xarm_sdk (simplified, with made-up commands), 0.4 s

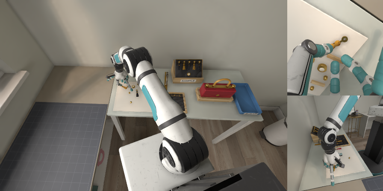R 727 87 62, 0 0 -100, 68 -73 0, 24, tips 0 -20 147, 112 -36 129, 12 16 147, -12 16 146, -111 -36 131. Camera 11 163 924, 52 -19 -83, -34 -94 0
arm.set_servo_cartesian([727.5, 87.1, 61.8, -180.0, 0.3, 42.8])
arm.set_gripper_position(129)
arm.move_thumb(0.0, -20.0, 146.7)
arm.move_index(112.5, -36.3, 129.3)
arm.move_middle(11.7, 16.0, 147.1)
arm.move_ring(-12.0, 16.1, 146.4)
arm.move_little(-110.7, -35.6, 131.3)

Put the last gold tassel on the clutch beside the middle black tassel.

arm.set_servo_cartesian([727.2, 85.3, 59.4, -180.0, 0.3, 42.8])
arm.set_gripper_position(131)
arm.move_thumb(0.0, -20.1, 146.7)
arm.move_index(112.5, -36.2, 129.2)
arm.move_middle(11.1, 15.4, 147.0)
arm.move_ring(-12.0, 16.2, 146.3)
arm.move_little(-113.9, -36.6, 128.0)
